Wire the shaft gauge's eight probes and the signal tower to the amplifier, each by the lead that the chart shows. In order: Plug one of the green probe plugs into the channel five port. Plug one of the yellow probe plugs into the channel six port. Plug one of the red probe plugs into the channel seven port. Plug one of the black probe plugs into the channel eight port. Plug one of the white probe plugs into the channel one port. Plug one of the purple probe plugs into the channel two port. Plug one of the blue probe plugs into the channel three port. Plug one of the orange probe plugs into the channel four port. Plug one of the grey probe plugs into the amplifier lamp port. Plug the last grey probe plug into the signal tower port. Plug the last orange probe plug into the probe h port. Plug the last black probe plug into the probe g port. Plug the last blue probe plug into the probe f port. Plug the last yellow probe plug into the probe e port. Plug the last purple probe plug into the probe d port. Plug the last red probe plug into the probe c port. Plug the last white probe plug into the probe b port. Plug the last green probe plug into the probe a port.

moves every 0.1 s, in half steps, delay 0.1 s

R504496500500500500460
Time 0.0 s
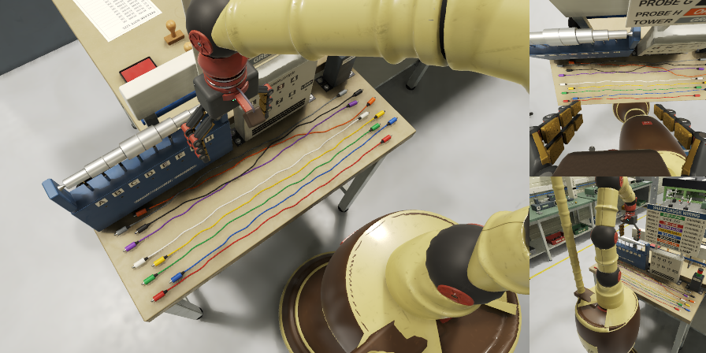C566 R491655337500600500581500559132e573544286

R512502504500504500460
R524510513500512500460
R543522525502520500500
R561532535502528498500
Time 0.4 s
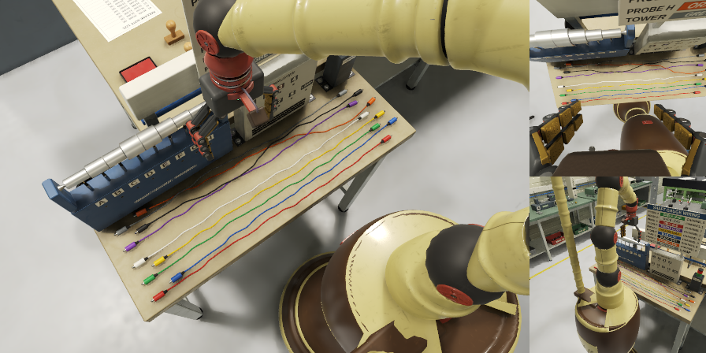C566 R494657340500600500585500553132e573544287

R573540542502532498460
R579544546504534498460
R583544548504534498460
R583546548504534496460
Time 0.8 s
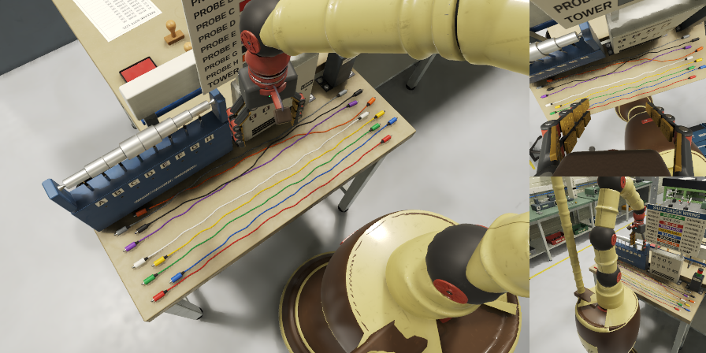C566 R510667349501600501595499531104e576544288

R583546548504534496460
R583548548502532496460
R585548548502532496460
R583546550502534496460
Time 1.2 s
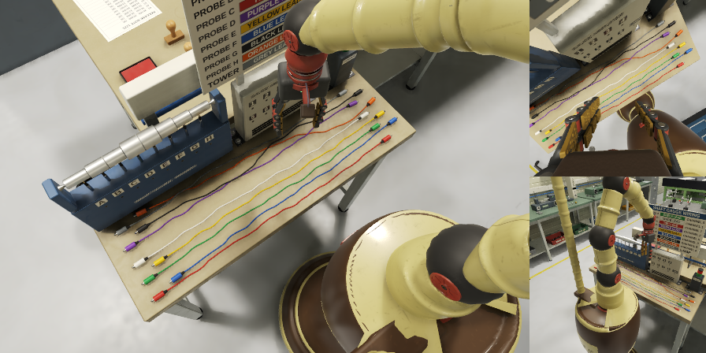C566 R527678360503600501600497506067e577546292

R583546550502534496460
R583546550504534496465
R583546548504534494500
R583546548502534494500
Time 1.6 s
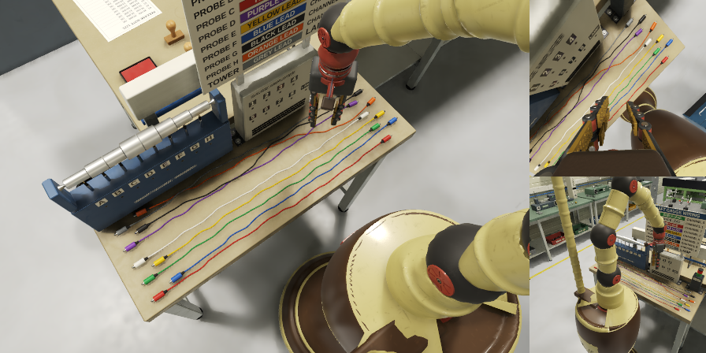C566 R545689371506600501598495480031e577549301

R581548548502532496500
R581548550502532496500
R581546550502534496500
R581548548502534496500
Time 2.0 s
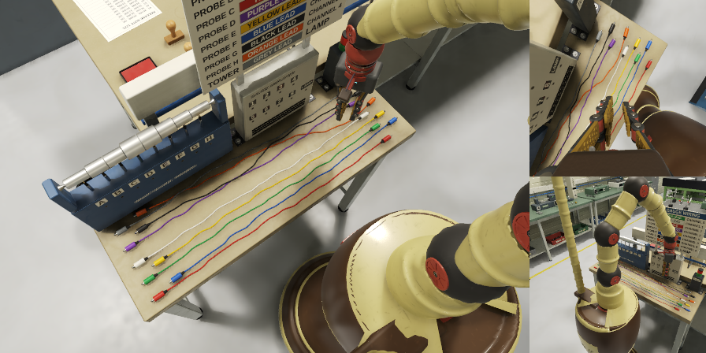C566 R563700382508600499589492456019e579553313

R581550548502534494500
R579552548500534494500
R571558546500534496500
R565568541502534496500
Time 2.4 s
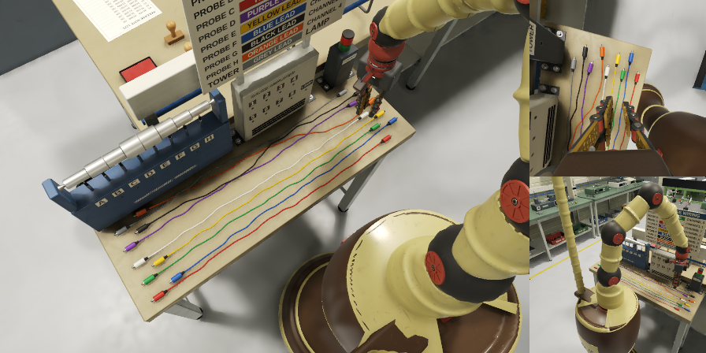C566 R580712393509599495575490434019e583561328

R547572529502530496500
R526570513500522496500
R510556502502514496500
R504538496
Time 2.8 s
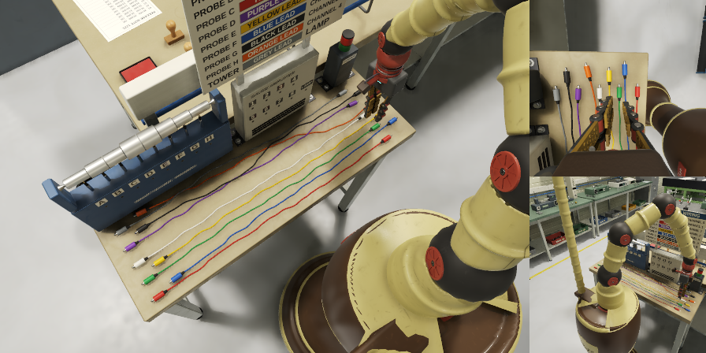C566 R589727398510599492560488421019e586572342

R502518496
R500506496
R500500498500500500500
hold
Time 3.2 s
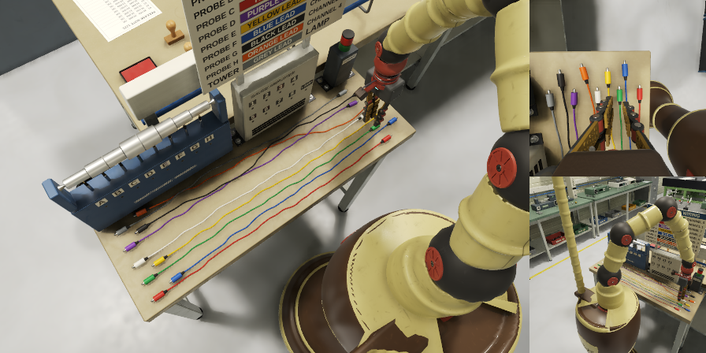C566 R589732398511599493558488420019e586575345

hold
R498496498
hold
R498492496
R498492496
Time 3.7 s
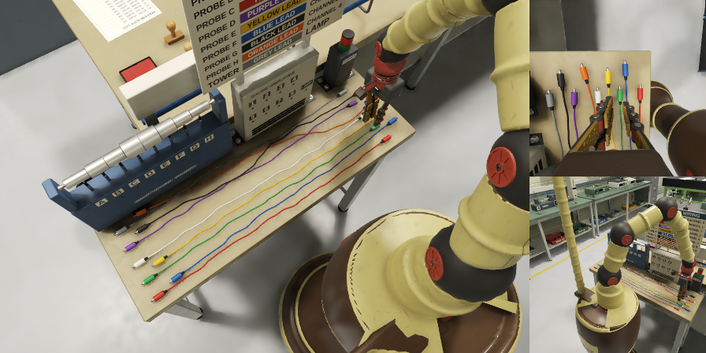C566 R589732398511599493558488420019e586575345

hold
hold
R504508494
R508518490
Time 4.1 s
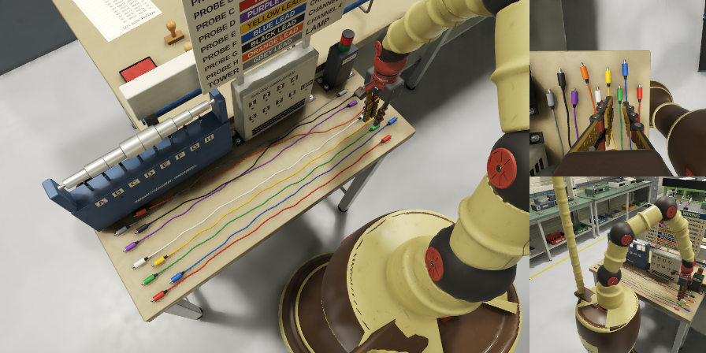C566 R589731398511599493558488420019e586575345

R508528490500502502500
R508530492
R506528494
R502520496
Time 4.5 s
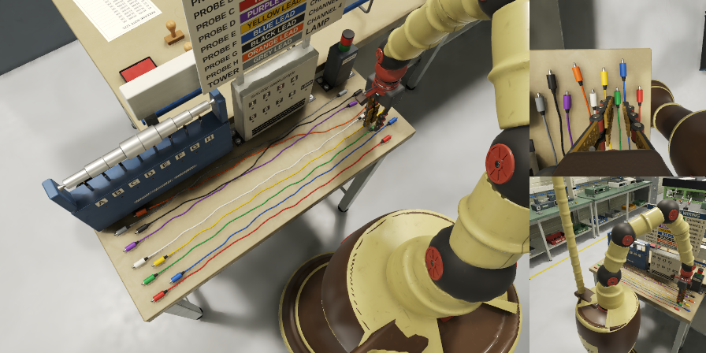C566 R591737396510599493558488419019e587579348

R500512496
R500506496
R500502496
hold
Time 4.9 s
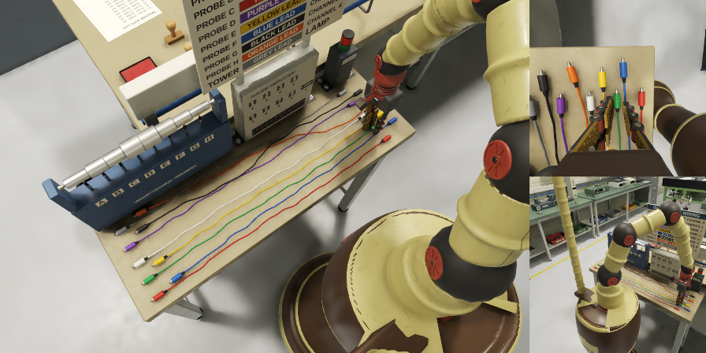C566 R591741396510599493558488419019e587581350

R500498496500500500482
hold
hold
hold
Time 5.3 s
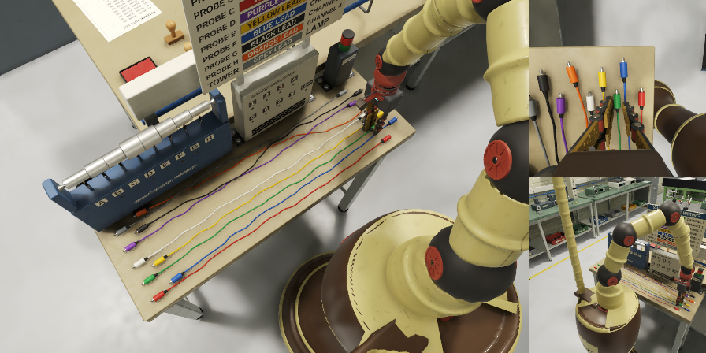C566 R591741396509599493558489419019e588581350

hold
R500498498
hold
hold
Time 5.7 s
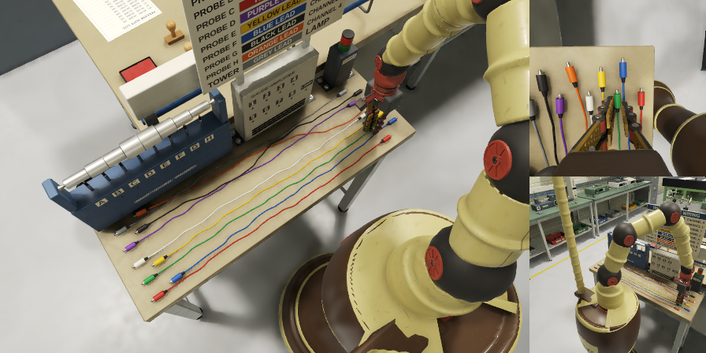C566 R591741396510599493558488419013e588581350

hold
hold
hold
hold
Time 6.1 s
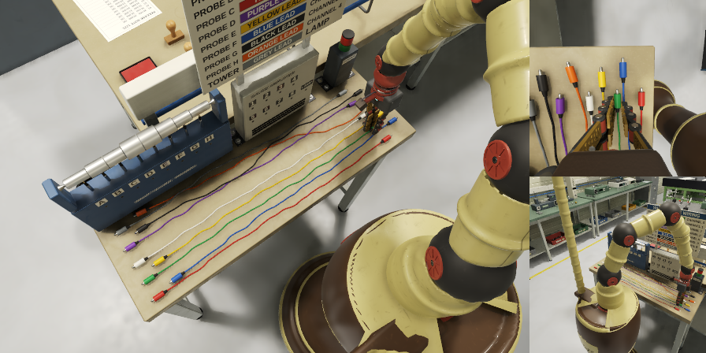C566 R591741396510599493558488419012e588581350

hold
hold
R502498498
hold
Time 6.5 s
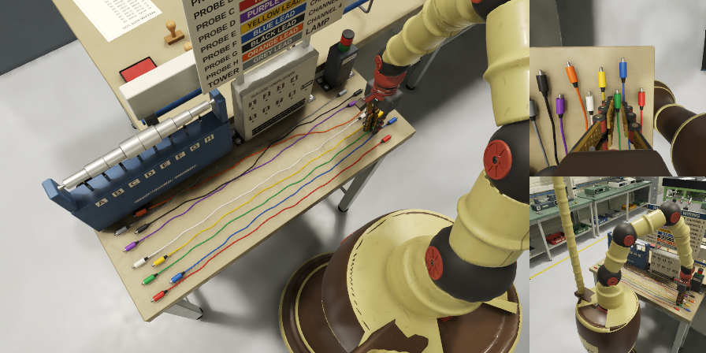C566 R591741396510599493558488419012e588581350

hold
hold
R498482498500498500500
R494464498500494500500
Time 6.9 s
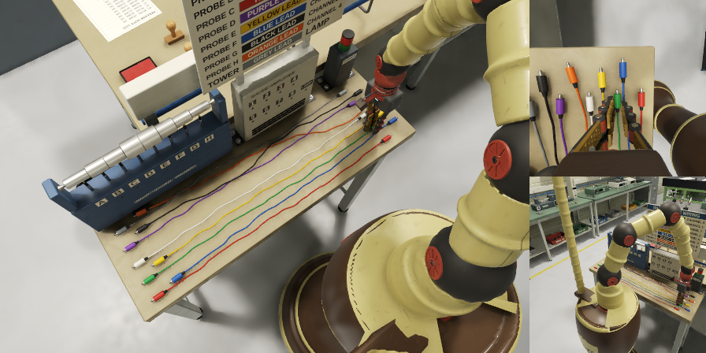C566 R592741396510599493558488419012e588581350

R488442498502482500500
R482426496502472500500
R474416491502466502500
R468414487500462502500
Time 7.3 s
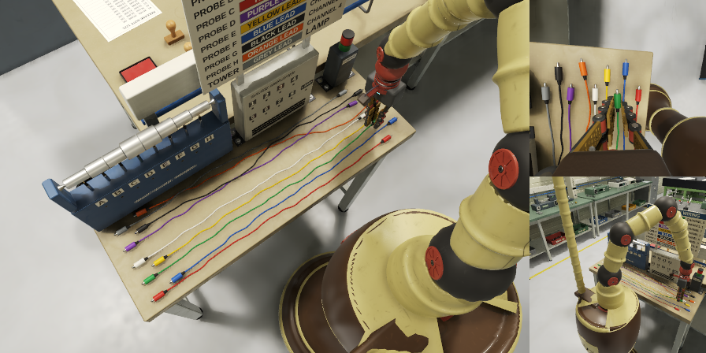C566 R589731396510599495568490427012e586573343

R460416483500462502500
R454420483500462504500
R446426479500462504500
R441430475500462504500
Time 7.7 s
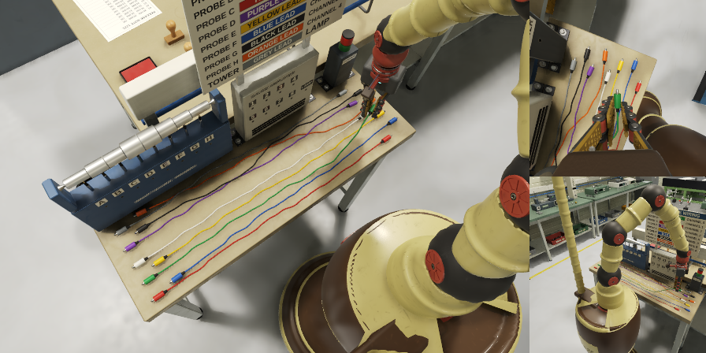C566 R581713393509600500586492449012e584562329

R433438472500462502500
R427448472498462504500
R421460472498462504500
R417470472498462504500
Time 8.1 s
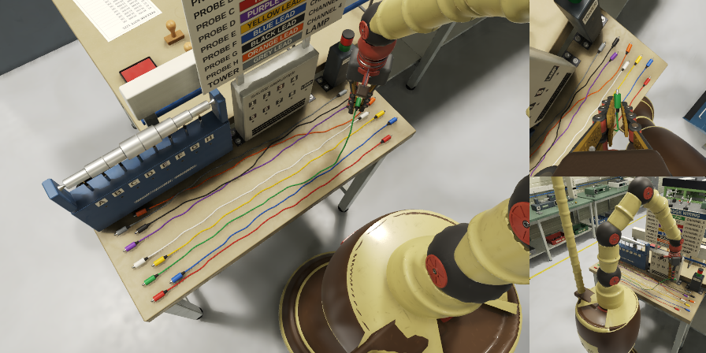C566 R566700388508600503597493476012e580555316

R413482472498462504500
R411488474500462506500
R411498476500462506500
R411504476498462506500
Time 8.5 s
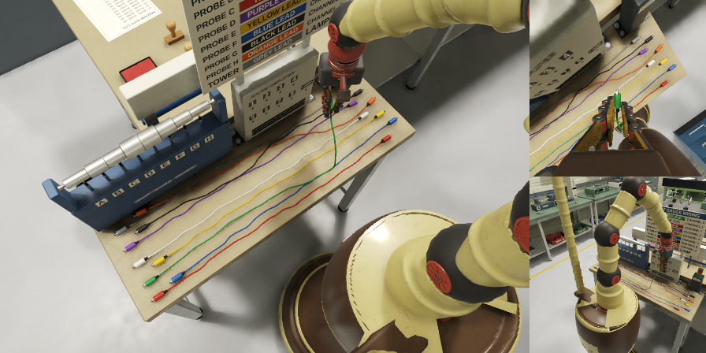C566 R547695382505600504600495505012e575553311

R410514478498462504500
R412522480498462504500
R416532484498462506500
R420538488498462506500
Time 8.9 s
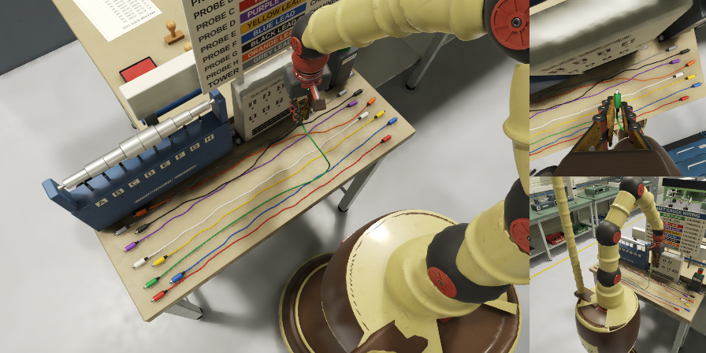C566 R528698377502600504594496533012e567555312

R426550494498464506500
R436560499498468504500
R452560503500480504500
R468554507500492504500
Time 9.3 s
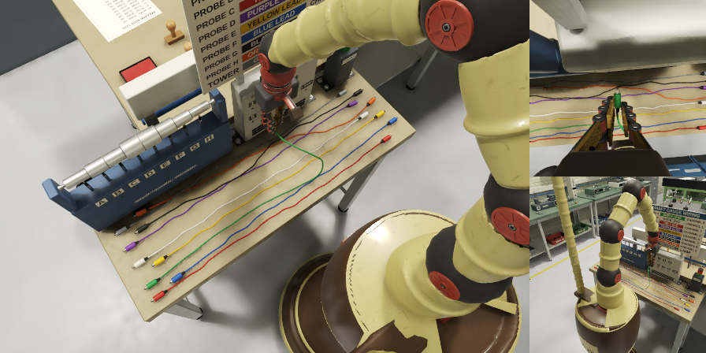C566 R511709376499600502582499557012e556562319

R484540508
R494528506
R500512504
hold
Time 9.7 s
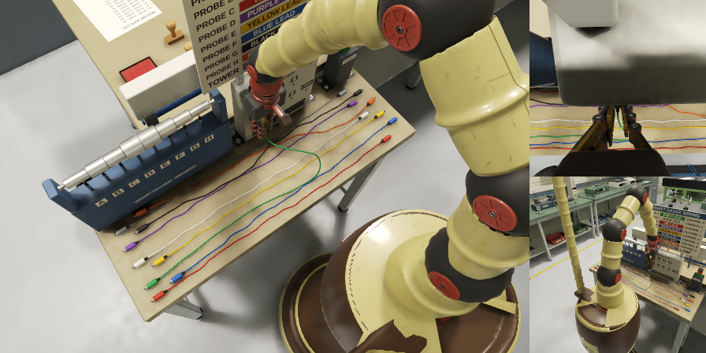C566 R506719377498600502580500560012e550568325

hold
hold
hold
R502498500
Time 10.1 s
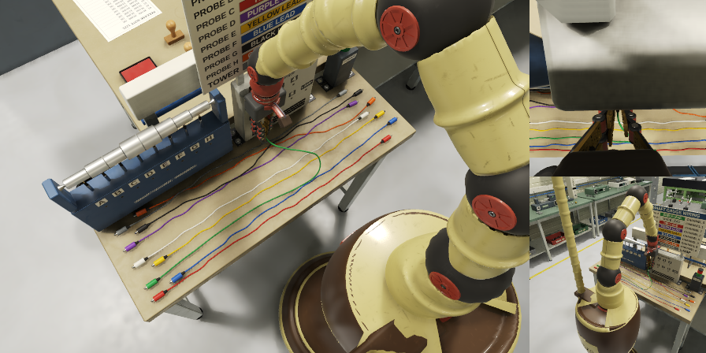C566 R506719378498600502580501560012e550568325

hold
R504498502
hold
hold
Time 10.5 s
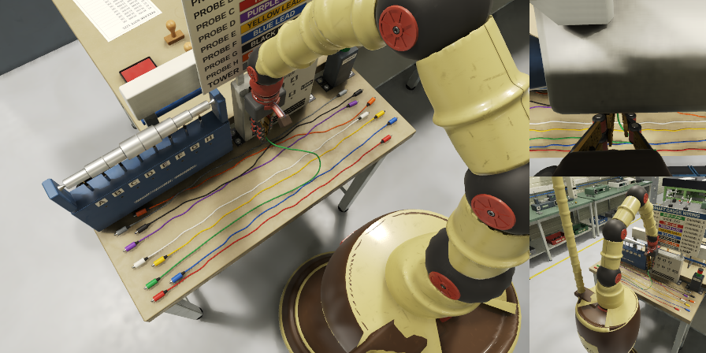C566 R506720378498600502580500560012e550569325

hold
hold
R500494504502500500500
R496494508
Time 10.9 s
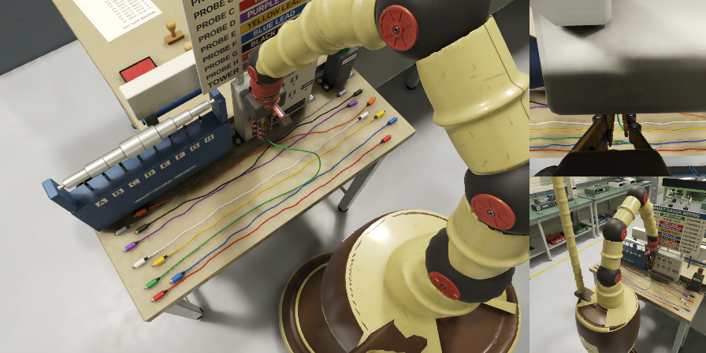C566 R506720378498600502580500560012e550569325

R494494510
R496496510
R496496510
R494498510
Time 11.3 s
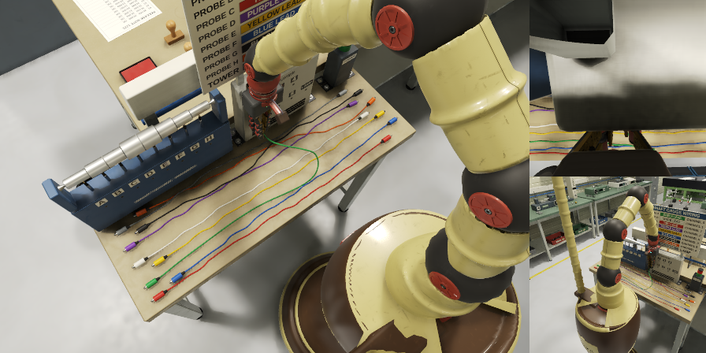C566 R505719380498600503580500560012e549569326

R494496514
R492496516
R490496518
R490496518
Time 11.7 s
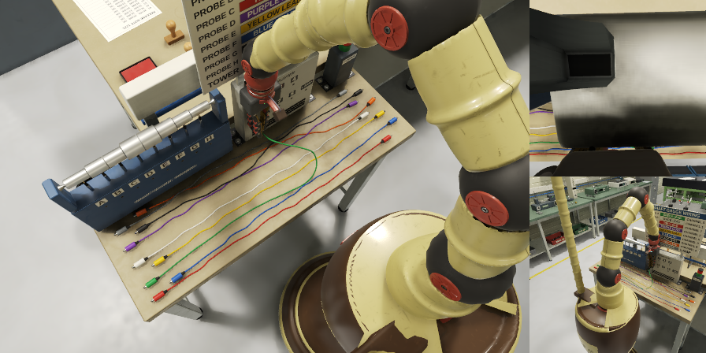C566 R503719382498600502580500560012e548571327

R492496514
hold
R498496508
R500496504
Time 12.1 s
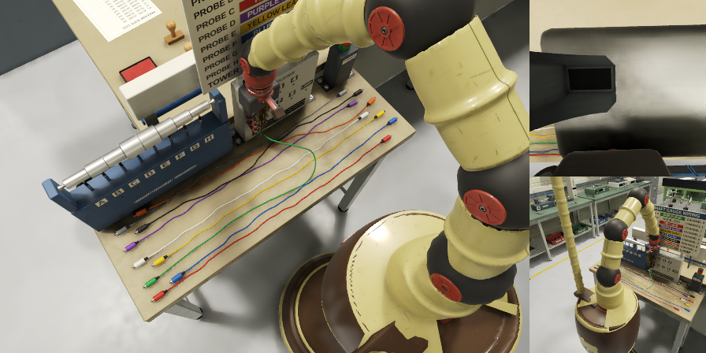C566 R503719382499600502580500560012e548571328

R504496500
R506496496
hold
hold
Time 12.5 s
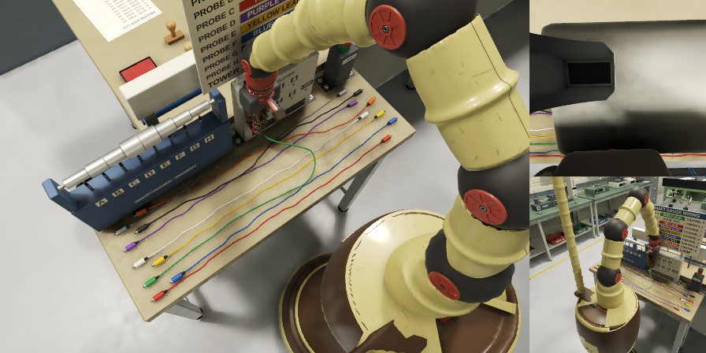C566 R503719382498600503580500560012e548571327

hold
hold
hold
hold
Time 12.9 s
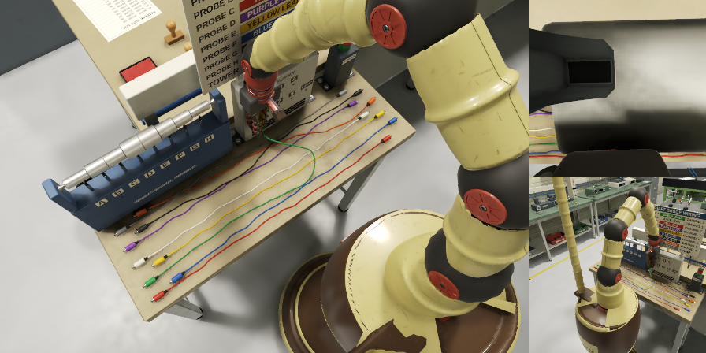C566 R503719382498600503580500560012e549570327

hold
hold
R506494496500500500514
R506494496500500500507
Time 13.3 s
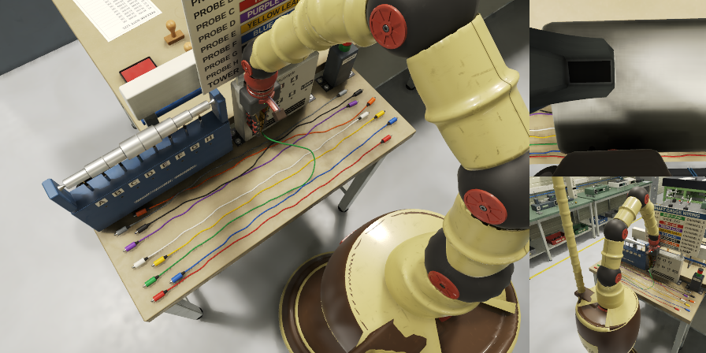C566 R503719382497600503580500560012e549570327

hold
hold
hold
hold
hold
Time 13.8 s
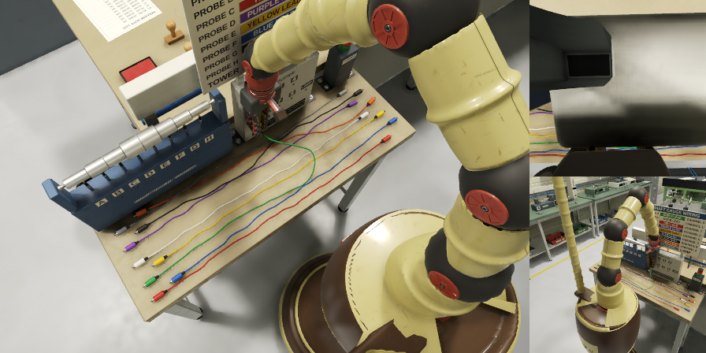C566 R504719382498600503580500560019e549570327

R502488500
R506474496
R524460493500504500500
R542454491500512500500
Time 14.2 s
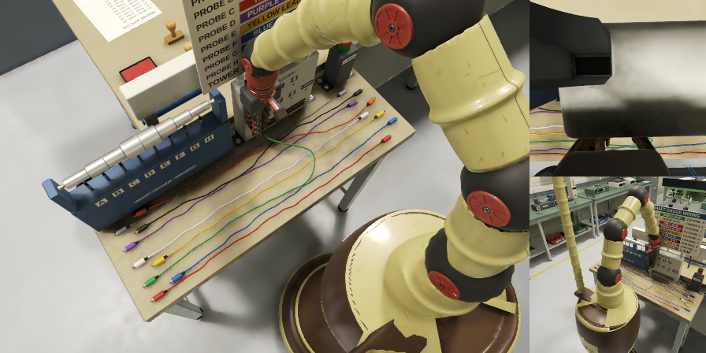C566 R504717382498600503580500560019e550568325

R560460493500522500500
R576474498500530500500
R582486502500534500500
R582494508500536500500
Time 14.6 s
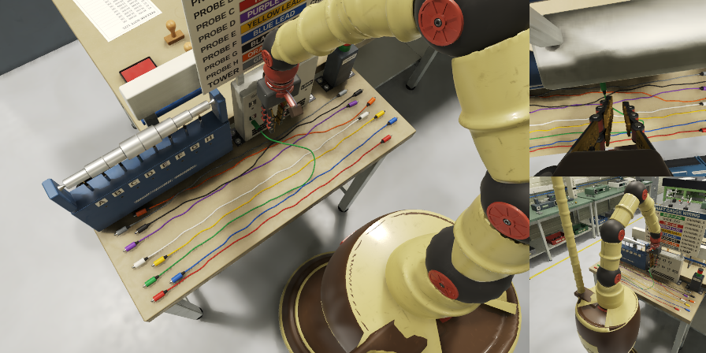C566 R516709380498600504588500548019e559562321

R582500512500536498500
R584502514500536498500
R584502516502536498500
R582504518502536500500
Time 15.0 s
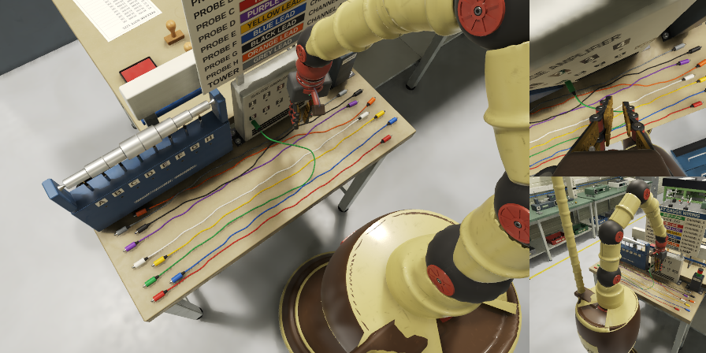C566 R534709383498600504598501522019e567560320

R580504522500536500500
R580506522500534498500
R579508524502534498500
R577508524502536498500
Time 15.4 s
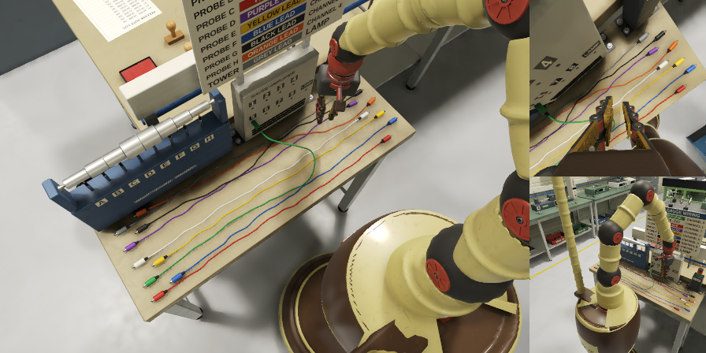C566 R551711387499600505600501495019e574560323

R577508526500536498500
R577510528500536498500
R575512528502536498500
R573512530502536498500
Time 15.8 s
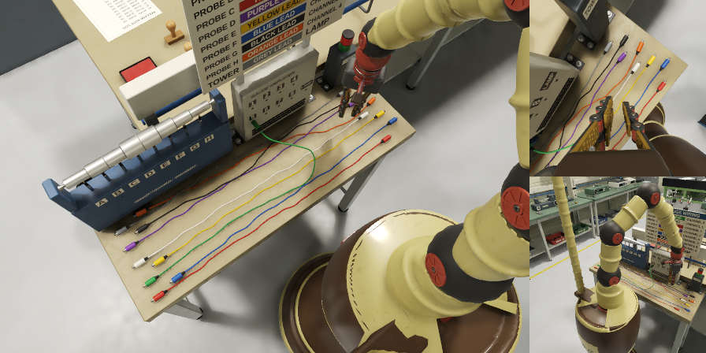C566 R568713393501600505595501468019e581561327

R573514532502536498500
R571516534502534498500
R567524534502534496500
R561532533500536496500
